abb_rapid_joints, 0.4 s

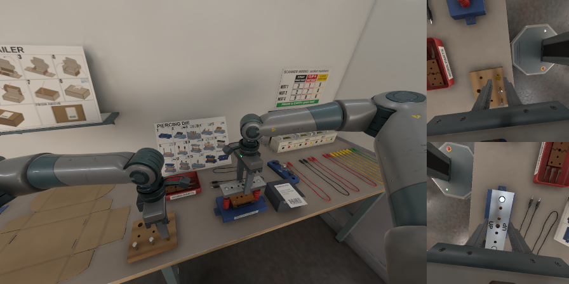R joints 114 47 -113 120 -78 78 -25, 517 -237 931, 0 0 -100, 100 6 0, 54. L joints 91 27 -88 129 92 -92 15, 436 70 899, 0 0 -100, -100 -5 0, 32. Torso joints 626. Base. Camera 145 -23 1375, 84 -20 -50, -24 -97 0
T_ROB_R: MoveAbsJ [114.2,47.0,-113.1,120.4,-78.5,77.7,-24.5], vmax, fine, tool0;
T_ROB_R: g_MoveTo 53.9;
T_ROB_L: MoveAbsJ [90.8,27.3,-87.6,128.9,92.0,-91.8,14.7], vmax, fine, tool0;
T_ROB_L: g_MoveTo 31.8;
Set_torso [625.5];
Set_base [0.0,0.0,0.0];

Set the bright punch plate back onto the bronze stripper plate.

T_ROB_R: MoveAbsJ [113.3,47.1,-113.4,120.7,-79.6,77.0,-24.1], vmax, fine, tool0;
T_ROB_R: g_MoveTo 43.5;
T_ROB_L: MoveAbsJ [90.8,27.4,-87.6,128.9,92.0,-91.8,14.7], vmax, fine, tool0;
Set_base [-0.1,0.1,0.0];
